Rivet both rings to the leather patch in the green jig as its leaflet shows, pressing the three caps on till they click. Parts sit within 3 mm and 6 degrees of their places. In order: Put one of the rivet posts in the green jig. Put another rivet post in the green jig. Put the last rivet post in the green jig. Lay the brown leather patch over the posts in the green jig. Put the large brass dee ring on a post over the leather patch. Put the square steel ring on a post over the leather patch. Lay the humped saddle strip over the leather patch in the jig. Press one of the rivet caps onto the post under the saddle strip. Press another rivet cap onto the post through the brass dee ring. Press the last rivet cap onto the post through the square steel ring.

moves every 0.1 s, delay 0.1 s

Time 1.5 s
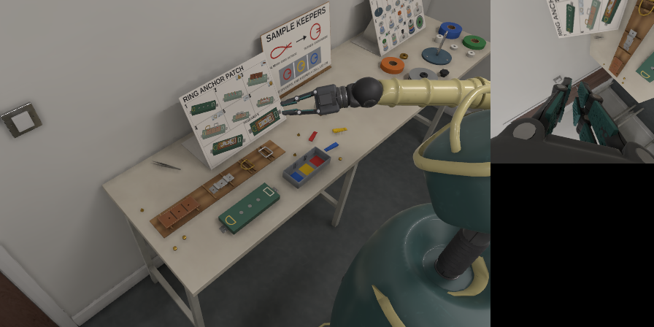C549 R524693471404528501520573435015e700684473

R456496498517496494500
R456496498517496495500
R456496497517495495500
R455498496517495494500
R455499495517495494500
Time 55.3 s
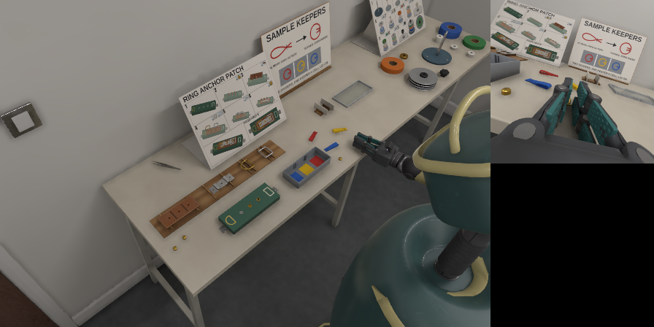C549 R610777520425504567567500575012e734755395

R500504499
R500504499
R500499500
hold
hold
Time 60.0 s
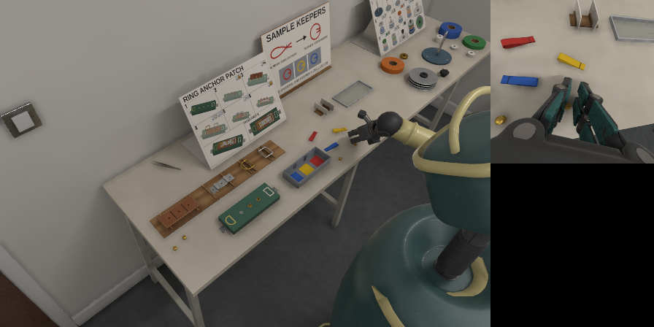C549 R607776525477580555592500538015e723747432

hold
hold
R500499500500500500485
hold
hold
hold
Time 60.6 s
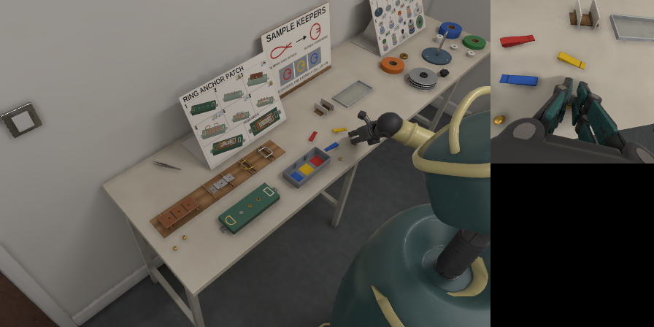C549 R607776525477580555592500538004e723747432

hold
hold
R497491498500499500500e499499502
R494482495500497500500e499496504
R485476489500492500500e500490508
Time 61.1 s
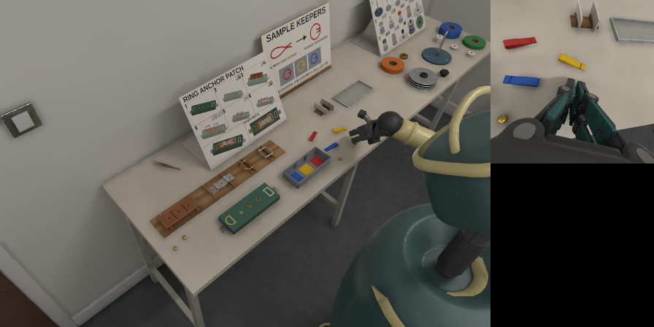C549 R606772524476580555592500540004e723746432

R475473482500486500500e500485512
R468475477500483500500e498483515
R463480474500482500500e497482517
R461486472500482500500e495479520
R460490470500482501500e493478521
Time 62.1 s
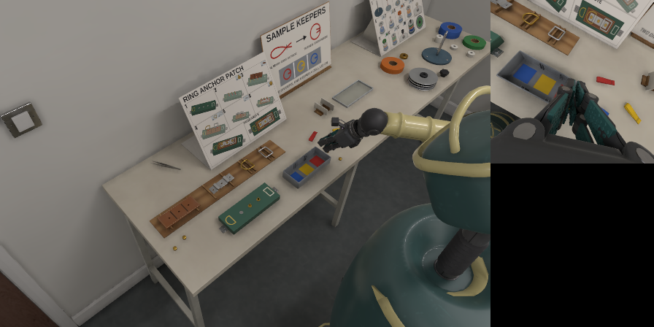C549 R568759495448580531550499587004e716715457

R481499485500491500500e489454520
R486499490500494500500e489443517
R488500491500494501500e484437518
R488499491499494500500e482444515
R486501489499493500500e477449516
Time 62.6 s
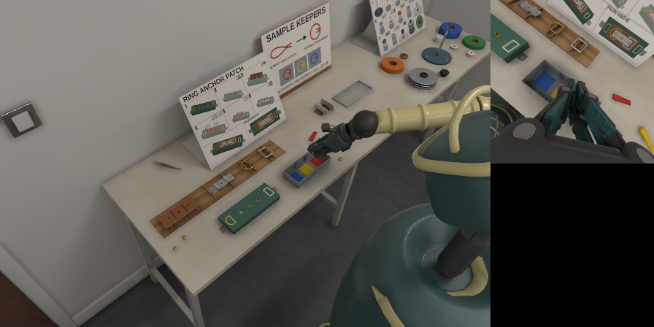C549 R560759489445580523538500592004e708684467

R483500488500492500500
R476499483500489501500
R469499477500486500500
R464500473500484500500
R461500470500483500500
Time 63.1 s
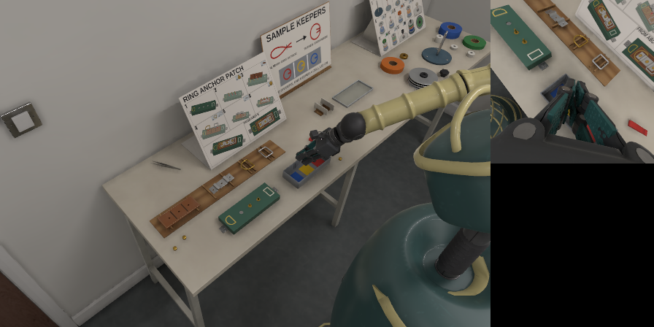C549 R545759478441580510516499599004e687659477

R461499469499482500500
R461499469499481501500
R460499470500481501500
R460498470500482501500e435470506
R461499470500482500500e438477504
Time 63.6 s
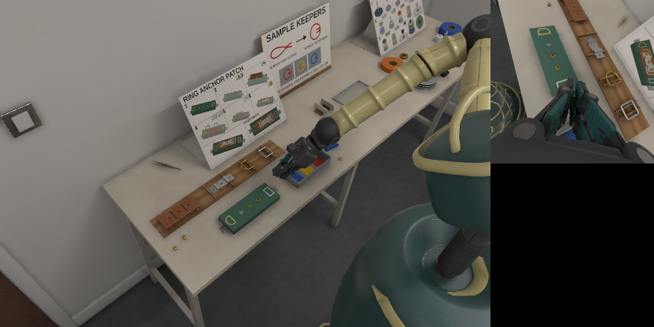C549 R524759460441580489482500598004e651639484

R462499470500482500500e449494507
R461499471500482501500e464516513
R461501471500482501500e472533517
R463505471500482501500e473539518
R464509472500482501500
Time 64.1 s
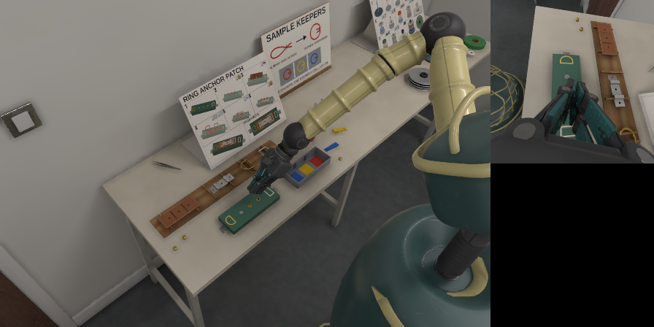C549 R503761443449580470450500586004e628647491

R469514476500484501500
R476518481500487500500
R486517489500491500500
R493514496500495501500
R498508499
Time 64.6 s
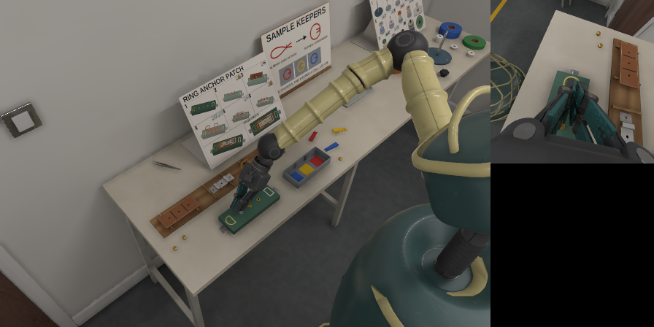C549 R491769434456580459432500573003e614661495

hold
hold
hold
hold
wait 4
R500502499
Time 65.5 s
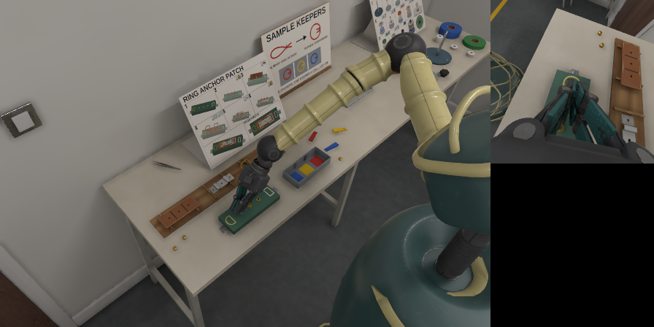C549 R491770434456580459432499573003e614661495

R501505498
R501505498
R500503499
R500502500
R500502500
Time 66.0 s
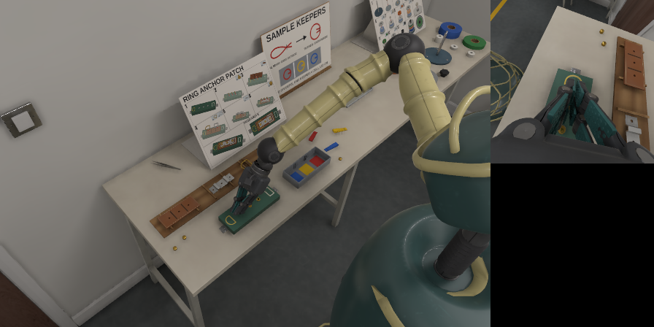C549 R492772434456580459432500573003e613662495

hold
hold
R500500500500500500540
R500500500500500500540
R499500499500500500540
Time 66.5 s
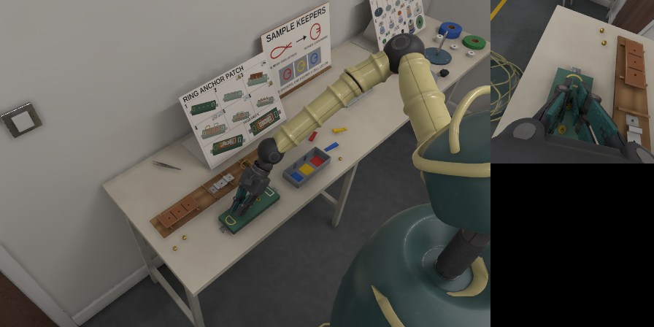C549 R492772434456580459432500573034e613662495

R499500499500500500537
hold
hold
hold
hold
R499499500
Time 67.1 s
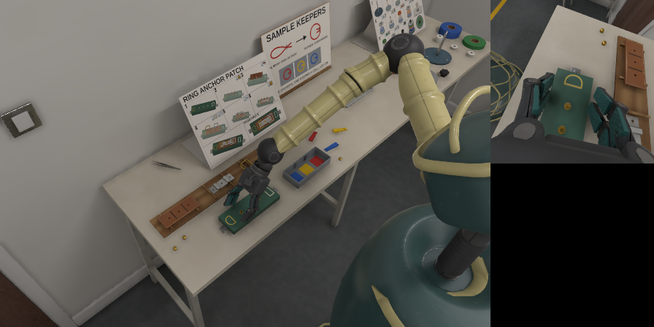C549 R492772434456580459432500573071e612662495

R496493500
R490487500
R476484501499500500500e488501499
R462486502e477506499
R453492502499500501500e467509498
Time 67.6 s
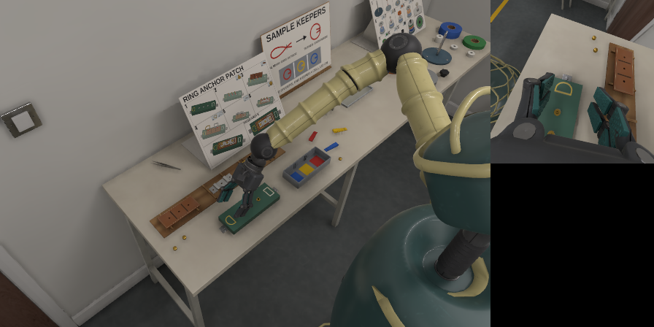C549 R481766434456580459432500573071e607662494

R450497502e463512497
R450499502499501502500
R450499503
R450500503
R451501502500500502500
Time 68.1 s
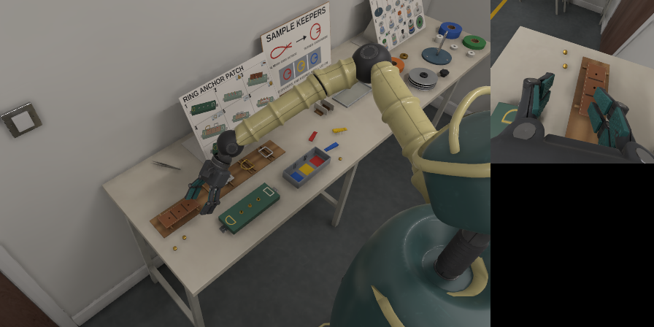C549 R454765435454578457432501574071e585670491

R458505502
R467509502
R478511501500501501500e483517496
R488510501e492516499
R496507501e499505500
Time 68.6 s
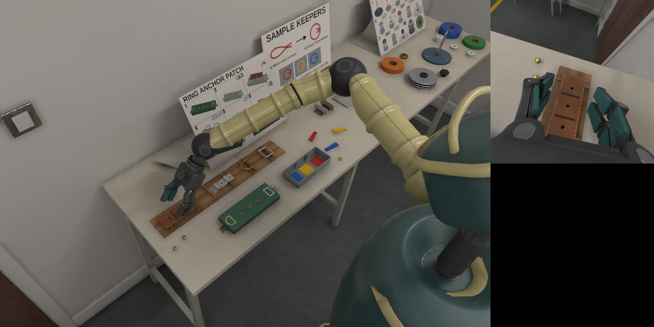C549 R438770436453577457432500574071e573679488

R500502500500500501500
hold
R500500500
hold
hold
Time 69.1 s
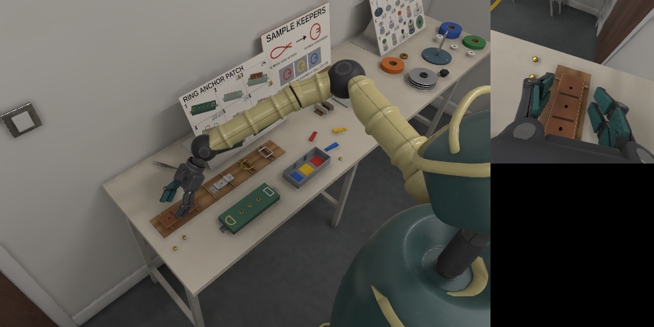C549 R437770436453577457432500574071e573679488

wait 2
R501505499499500501500
R501511499
R501512499
R500509499500500501500
R500505499
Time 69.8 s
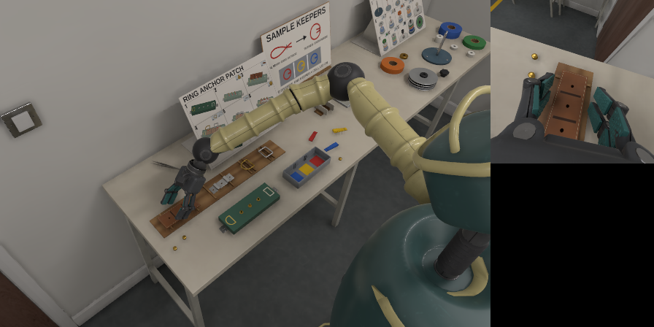C549 R438774436452576456432500574071e573683488

hold
hold
R500500500500500500477
hold
hold
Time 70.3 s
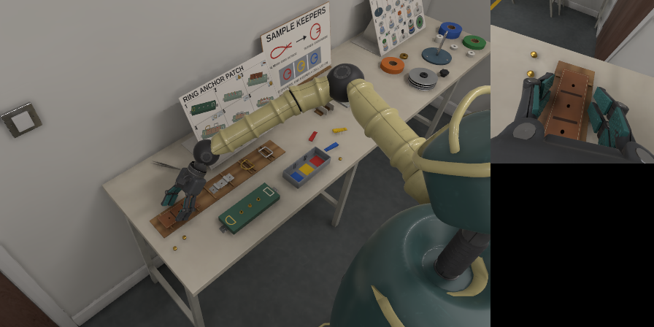C549 R438775435452576456432499574060e573683488

hold
hold
hold
R503492500
R508485500
R520480501
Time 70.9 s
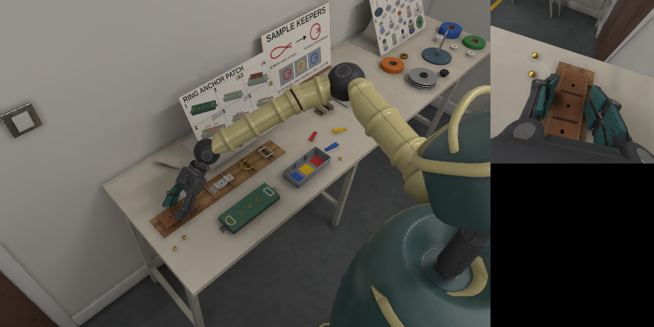C549 R439772436451575456432499574057e575680489

R533480502
R542483503
R546489503
R548496503e543491509
R548499503e544494508
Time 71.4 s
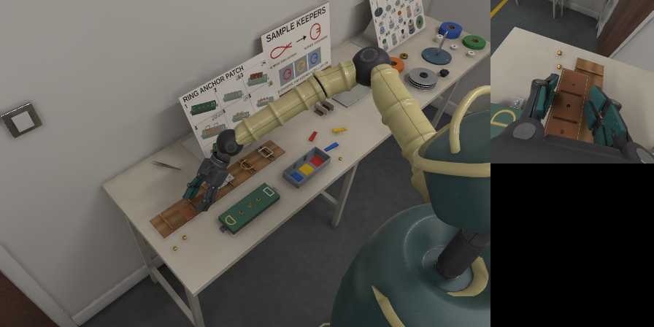C549 R462765438451575457433499574057e596671494

R549501503500500499500e546496507
R549501503
R548501502
R546501502500499500500
R541504503
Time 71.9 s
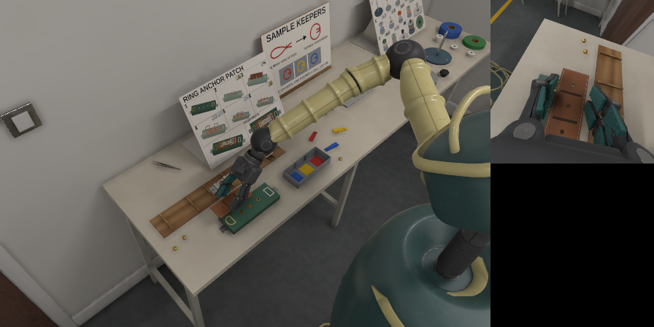C549 R489765440451576457433498574057e621668496

R533507503
R521510501e518506500
R511511500e509506501
R504507500501500499500e503503501
hold
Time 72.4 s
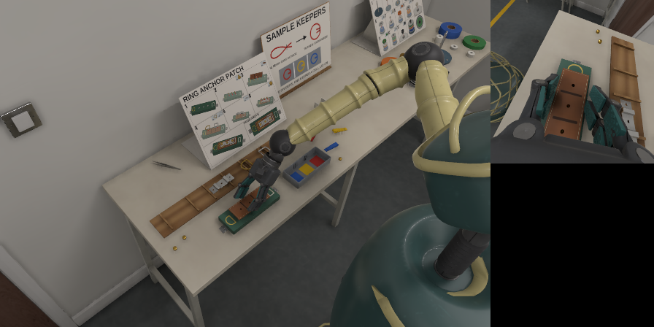C549 R499769441451576457433498574057e630671497

hold
hold
hold
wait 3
R500501500499500500500
R500503500
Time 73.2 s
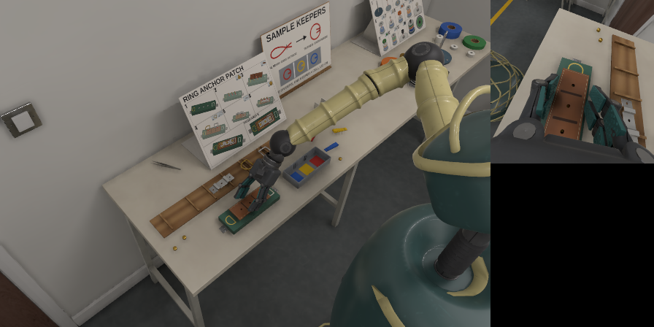C549 R499769441451576457433498574057e630671497

R499505500
R499505499
R500505499
R500505499
hold
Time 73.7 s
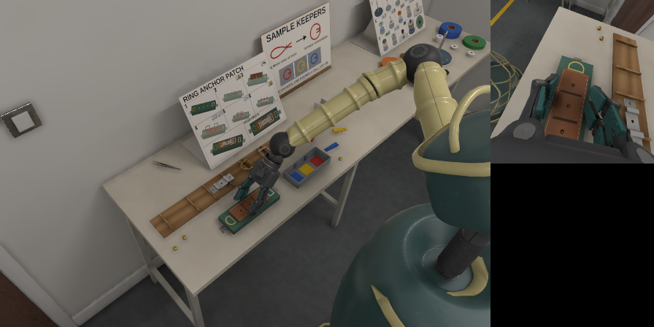C549 R499772441451576457433499574057e629673497

R500500500
hold
hold
R500500499500500500510
R500500499500500500507
hold
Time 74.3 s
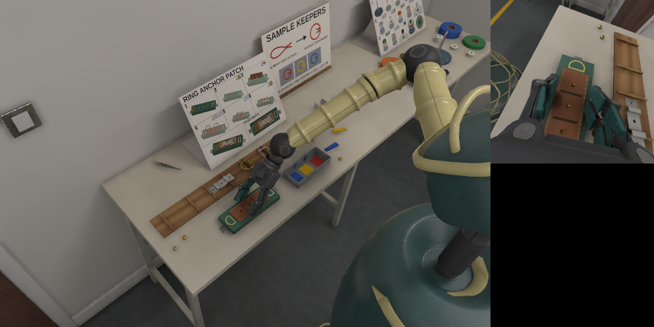C549 R499773441451576457433499574061e629673497

hold
hold
hold
R499497501
R499491504
R500487512
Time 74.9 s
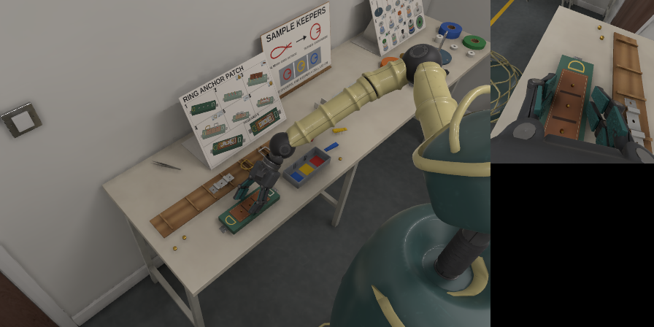C549 R499771442451576457433499574064e630672497

R499485525500500499500
R498487536
R498493542501500498500
R498498545
R497499547502500499500e505511501
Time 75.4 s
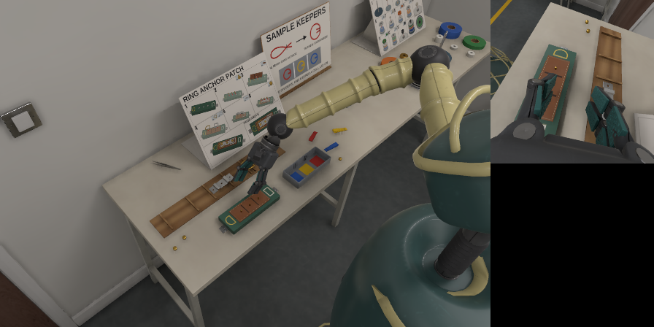C549 R498766461453577457433500574064e636674497

R498500546502500498500
R498501545
R497502542501500499500
R498506535502500499500
R499508526502501499500
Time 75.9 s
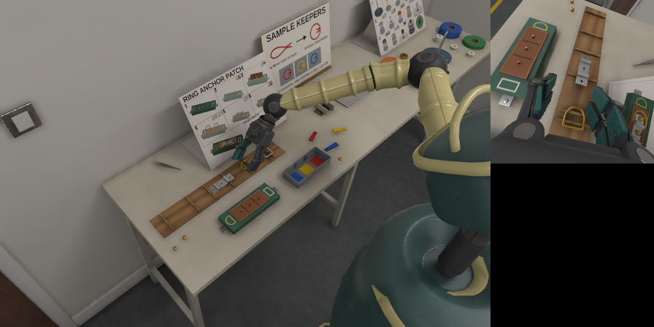C549 R496767485455579459432500573064e635679497

R499509515501501499500
R499508507
hold
R500501500
hold
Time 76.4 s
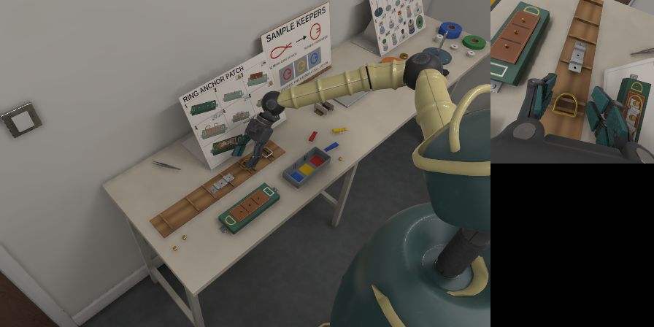C549 R496770490455580459433500574064e633680498

hold
hold
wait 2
R500504499499499500497
R501509498498498500500
R500511499
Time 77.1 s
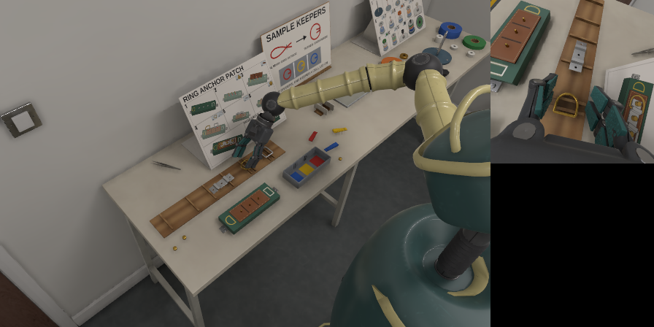C549 R496772489456579458432501573061e633682498

R500509500
R500505499
hold
hold
hold
R500500499500500500477
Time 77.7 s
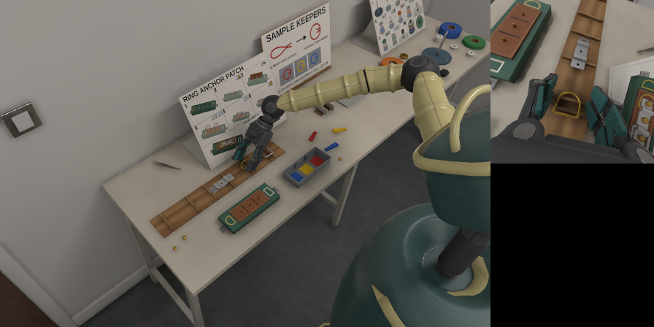C549 R496775489456579457432501573061e632683498

hold
hold
hold
hold
hold
R499491496e501499500
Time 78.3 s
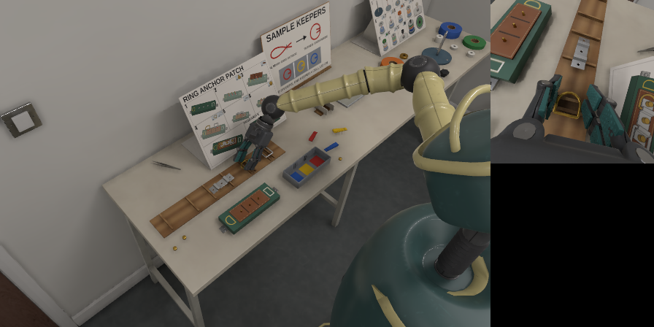C549 R496775489456579457432501573047e632683498

R499483490e504493499
R498480476501500500500e504486498
R496480463e502484498
R495484454e497485499
R495491450
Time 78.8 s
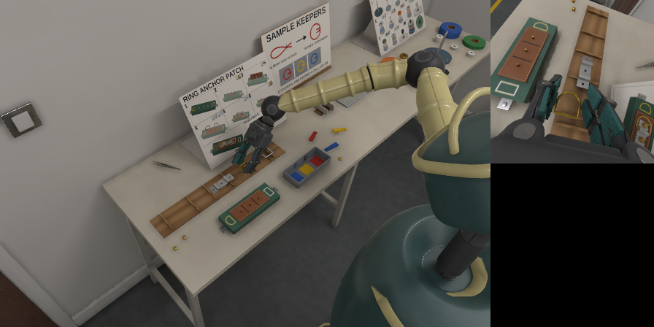C549 R495765474456580458432500573047e633676497

R494498449
R494499448500500500500
R495499449
R495499450e478483497
R495502456500500500500e478487497
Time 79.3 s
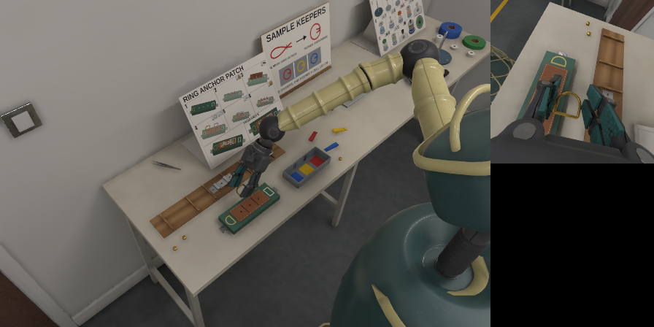C549 R493765446456580459432500573047e624666496

R496506464e477489497
R497508477e482492498
R499509487e488498499
R500506494e495501500
Re498502500
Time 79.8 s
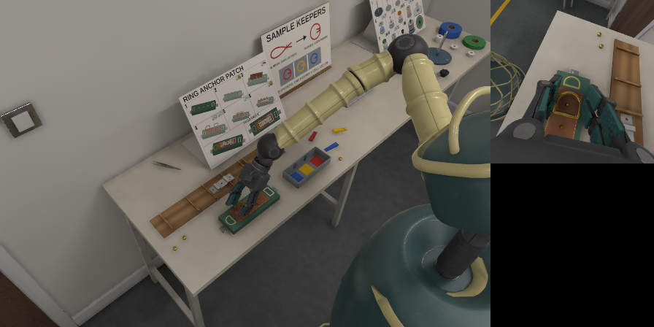C549 R492769434456580459432500573047e615663495

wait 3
R500500500
hold
hold
R500503500
R500505500499501500500
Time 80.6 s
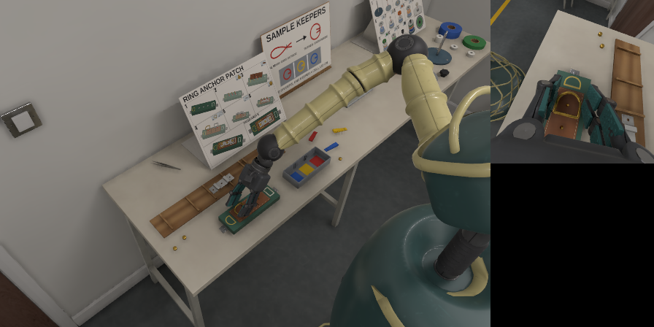C549 R492769434456580459432500573047e615663495

R499505499
R499503499500500501500
R500502500
R500502500
hold
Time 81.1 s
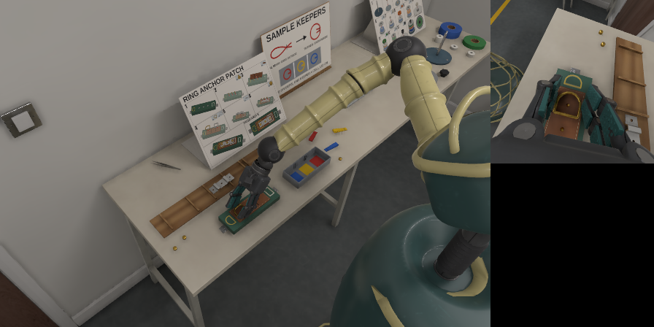C549 R492771434455579458432500573047e615665496

hold
hold
R500500499500500500510
R500500499500500500507
hold
hold
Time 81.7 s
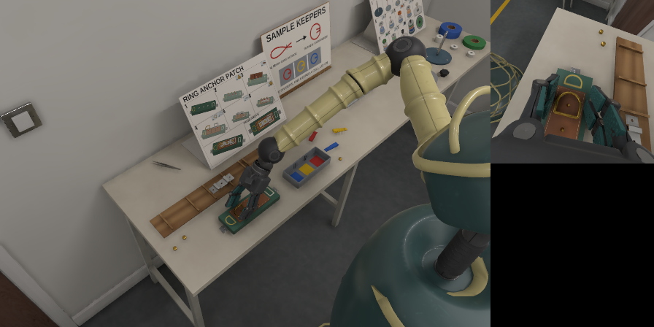C549 R492772434455579458432500574054e615665495

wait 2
R500499501
R501493504500501500500
R503487509500503500500
R505485516500509500500e515485497
R507487523500515500500e514476494
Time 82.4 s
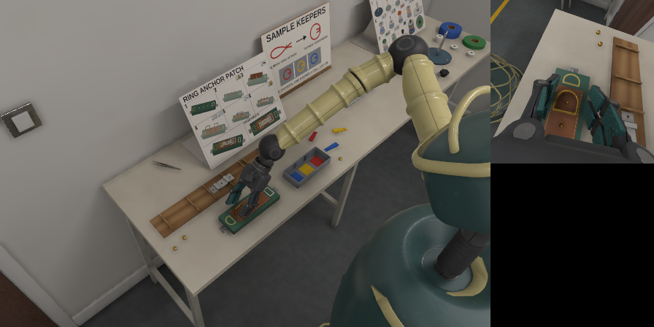C549 R493768437453579460435500576054e619661495

R508491527500518500500e510468491
R508495529500518499500
R508498529500518499500
R507499529501518500500e474440475
R506499524501515500500e467443473
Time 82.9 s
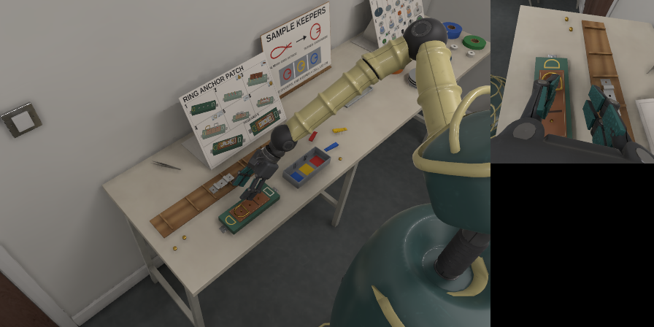C549 R497765453443579477464501593054e618639487

R505499517500510499500e487473487
R505500514500508499500e515508505
R506501517501510499500e530526513
R507500522501513499500e538534515
R507499525500516500500e542539515
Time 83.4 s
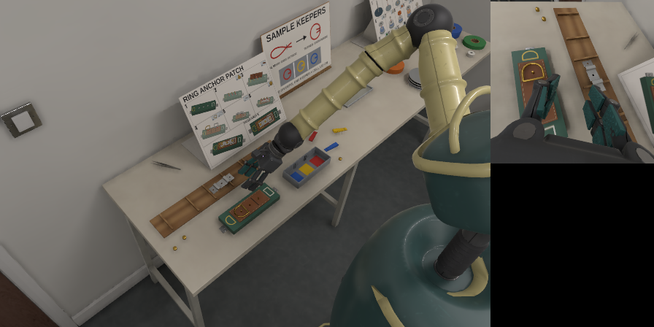C549 R500765463440579490485501599054e625641488

R509499529500518500500
R511500532501519500500
R510501531501519500500
R509500530500519500500
R509499529500518500500
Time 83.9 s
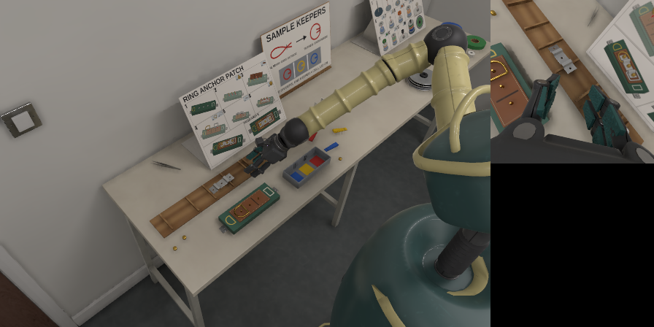C549 R505765480441580511520500598054e641657493

R510500529501518500500
R510500530501519500500
R510500530500519500500
R510501529500519500500
R510503529501518500500
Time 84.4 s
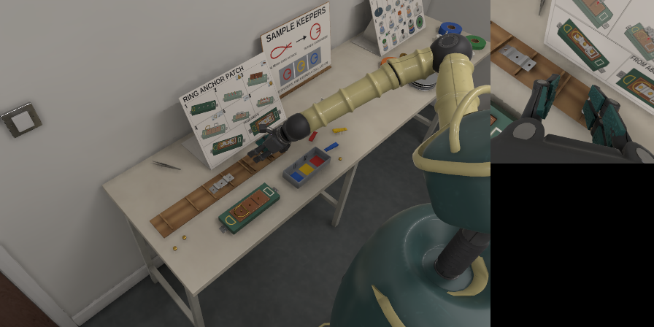C549 R510765497448580531553501585054e646663493

R509505526501517500500
R507508521500515499500
R505510514500510499500
R503510508500505500500
R502507503
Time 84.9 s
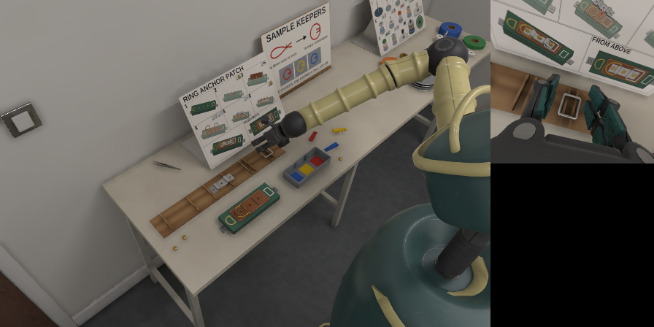C549 R514769509458580543573501569054e644666494

hold
hold
hold
hold
hold
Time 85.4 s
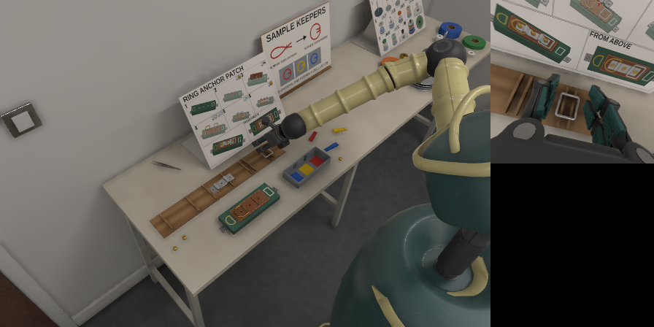C549 R515770510459580544573501568054e644666494

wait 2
R500505500501500500500
R500510501
R500511501501501500500
R500509500
R500505499
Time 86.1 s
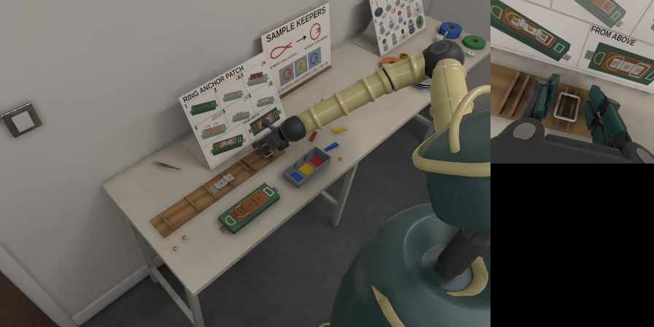C549 R515774510459579545574500567054e642669495

hold
hold
R500499499500500500479
hold
hold
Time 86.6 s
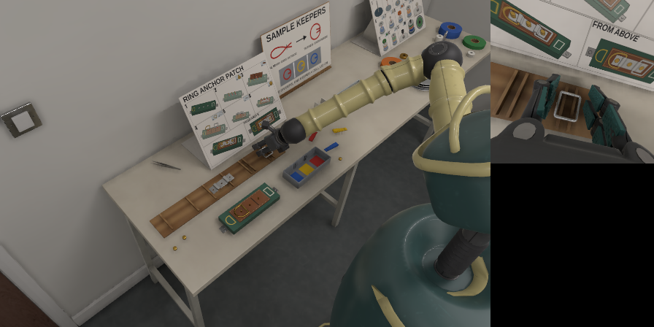C549 R515775510459579545574500567042e642669495

hold
hold
hold
R499491496
R498483489
R496479474
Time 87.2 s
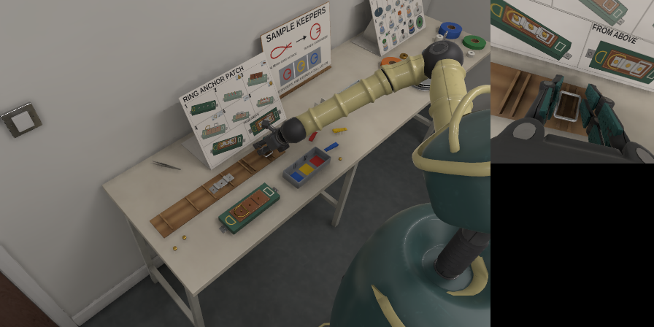C549 R514771508459579545574500567042e643667495

R493480460
R491485452
R491493448500500499500e479496502
R492498446e475500503
R492500447
